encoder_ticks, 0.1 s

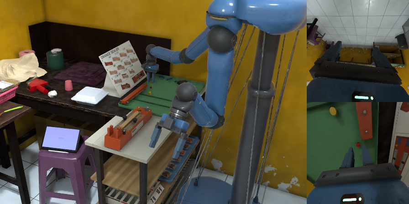R joints 32 36 53 0 -89 69, 554 -518 61, 0 0 -100, 98 -19 0, 26. L joints 66 -7 145 0 -104 0, 227 543 258, 23 52 -82, -91 41 0, 94. Torso joints 681. Base. Camera 35 1485 932, 22 -87 -45, -97 -25 2
2417,2461,2653,2046,1031,2829,26,2798,1971,3699,2050,866,2050,94,681,0,0,2048

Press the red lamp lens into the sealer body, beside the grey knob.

2417,2466,2625,2046,1054,2829,26,2797,1971,3699,2049,866,2050,94,681,0,0,2048
